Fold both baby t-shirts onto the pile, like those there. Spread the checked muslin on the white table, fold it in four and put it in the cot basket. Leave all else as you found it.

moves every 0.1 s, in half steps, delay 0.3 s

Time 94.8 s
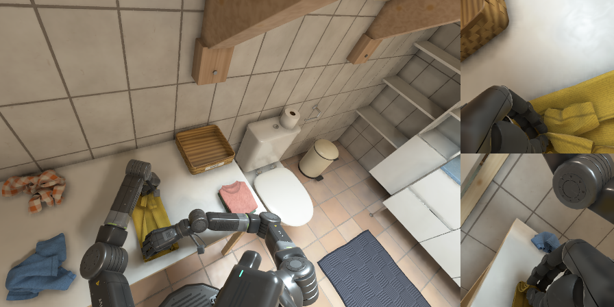C550 R479740309456586475423449461000t515542623i521557625m504556625r488552622l472555610e595720340 L461737372465592482439463430000t516459623i521445625m504445624r487449622l473447609e453693290

R497496497515500476500t500496501 L499496497502500496500t499507501r500493500l500493500
R497496497514500478500t500496500i500504500m500504500r500504500l500505500 L501494498502500496500t500506501i500495501m500497500r500494500l500494500
R497496497514500478500 L501494498502500496500r500497500l500496500
R497496497514500478500t500497500i500503500m500504500r500503500l500504500 L501494498504500495500t500503500i500497500m500497500r500496500l500496500
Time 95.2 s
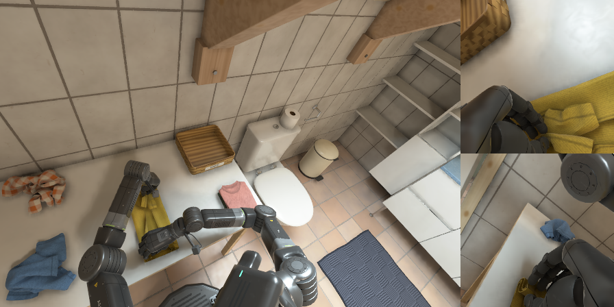C550 R479740309471594484416467457013t515533624i521561625m504561625r488561622l472562610e588715344 L461737372467593483438466429005t515463624i521443625m504442625r487443622l472441609e452694289

R497496497515500476500t500497500r500503500 L501492498504500495500r500498500l500499500
R497496497513500475500t500496500i500503500m500503500r500504500l500503500 L501492498502500494500t500504500i500497500m500496500r500496500l500497500
R500498496512500477500m500502500 L501492498502500494500t500502500i500498500m500498500r500498500
R503500499510500480500r500501500 L499492497502500494500t500504500i500496500m500496500r500496500l500496500
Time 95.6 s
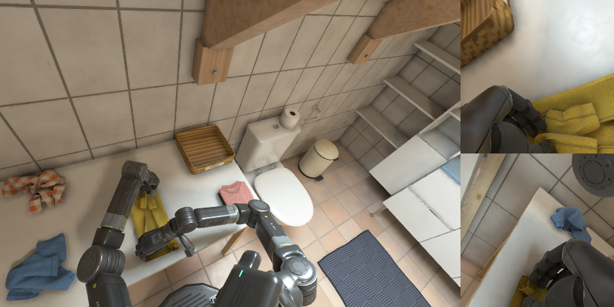C550 R479740310487599493412486454020t515529624i521564625m504565625r488565622l472567610e580710347 L461736372470594485437469429014t515468624i521439625m504439625r487438622l472436609e452694288

R506502502508500486500 L501492498504500495500t500502500i500498500m500498500r500498500l500498500
R509502504507500488500 L501490498504498495500t500503500i500497500m500497500r500497500l500497500
R513502505507498488500 L501490498505496493500
R514500504 L502486496506494492500
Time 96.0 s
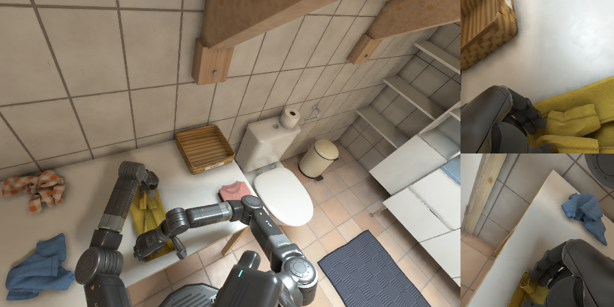C550 R480740310503600501411503454026t515526624i521567625m504567625r488568622l472569610e571705348 L461735372474596487436473428021t515471624i521435625m504435625r487434622l472432609e451695288

R514500504502500496500 L500482494506494490500
R515498506 L500478494508494490500
R517498507501500498500 L500476494508494490500
R517498507 L503476493506492490500
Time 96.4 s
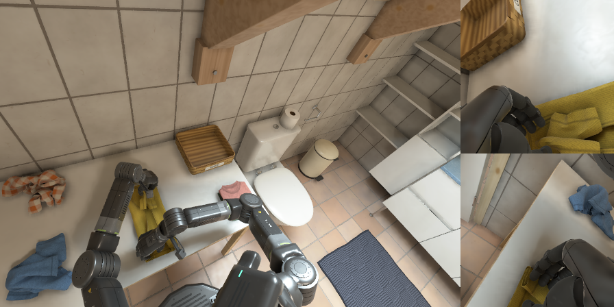C550 R482741311509599505412511454026t515526624i521567625m504567625r488568622l472569610e569703349 L462733372479597490437479425025t515473624i521433625m504433625r487432622l472430609e449696286

R516498509501500498500 L503478493506492492500
R514498508 L503480493506492492500
R517498507 L502482490506492492500
R517498507501500498500 L498486484505492493500
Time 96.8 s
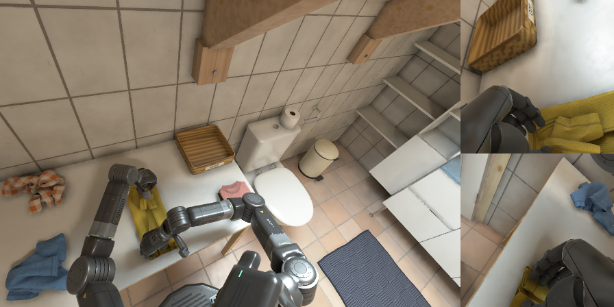C550 R485741313511599505412512454026t515526624i521567625m504567625r488568622l472569610e571702350 L462729371487599494440487421025t515473624i521433625m504433625r487432622l472430609e446698283

R515498506 L497486481504492495500
R513496505503500499500 L495486476504492495500
R513496505 L492488473504492495500
R513494505499504502500 L489490469502492494500
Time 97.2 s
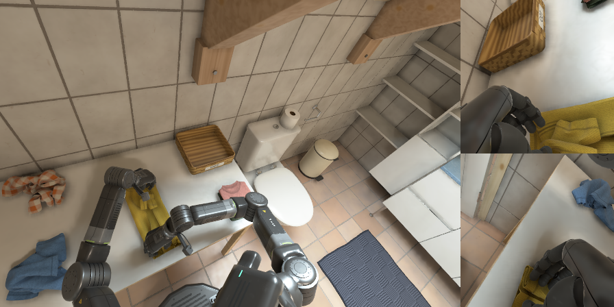C550 R488740315512599506412513454026t515526624i521567625m504567625r488568622l472569610e574702351 L462726369492600497444493418025t515473624i521433625m504433625r487432622l472430609e444700279

R513492505498510506500 L488488467502492494500
R514488504497512507500 L489490465502492496500
R514482504497512507500 L489490465503494497500
R514478504498512506500 L487490464502494496500
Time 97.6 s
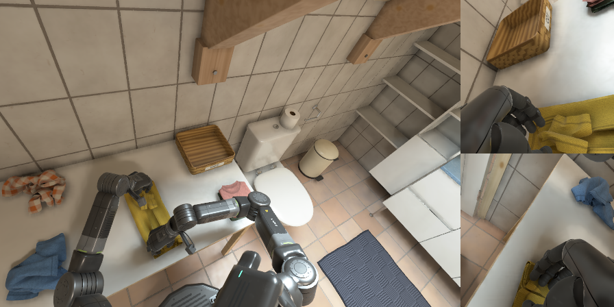C550 R491740316511599506411513456026t515526624i521567625m504567625r488568622l472569610e577702351 L460724363496600500449498414025t515473624i521433625m504433625r487432622l472430609e440703274

R512474503498514506500 L487492464502494496500
R513472501497514507500 L488494467502494496500
R513470501497512507500 L490494468502494496500
R513468501497512507500 L489494469502494496500
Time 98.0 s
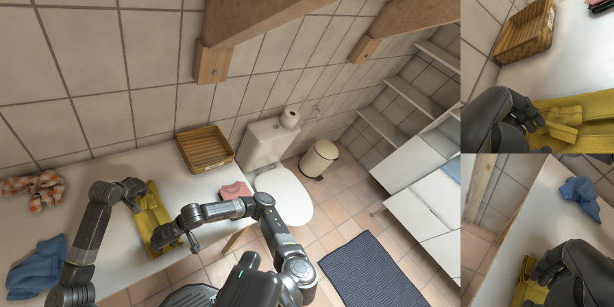C550 R493736317506600503407507465026t515526624i521567625m504567625r488568622l472569610e583702352 L457722355499600502453501412025t515473624i521433625m504433625r487432622l472430609e435707265

R513468501498512506500e517488507 L489494474
R509478499498508504500 L494496484501498498500
hold
hold
